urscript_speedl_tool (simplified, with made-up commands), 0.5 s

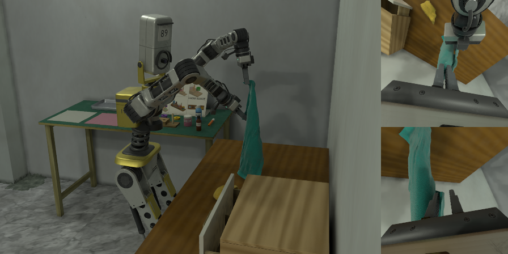R 245 600 1937, 67 71 21, -30 0 95, 24. L 249 419 1890, 16 98 -9, -3 10 99, 6. Base. Camera 1679, -1 32 95, 100 2 0

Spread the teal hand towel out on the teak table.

right: speedl(in_tool([-0.002, 0.000, 0.009, 0.00, 0.00, 0.00]), a=5)
right: rq_move(254)
left: speedl(in_tool([0.000, 0.000, 0.000, 0.00, 0.00, 0.00]), a=5)
left: rq_move(238)
set_base([0.000, 0.000, 0.000])
